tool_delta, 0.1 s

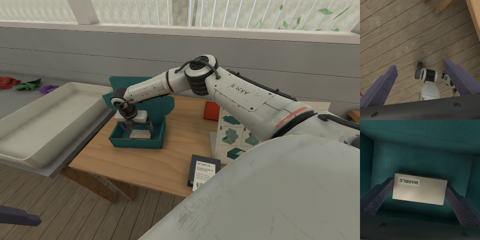R -213 510 414, 0 98 17, 100 1 -4, 113. L -383 377 -12, 0 100 0, 54 0 84, 100. Base. Head -36 45. Camera 1348, 0 71 71, 100 0 0

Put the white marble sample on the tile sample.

R500500500500500500511 L500500500 B500500500
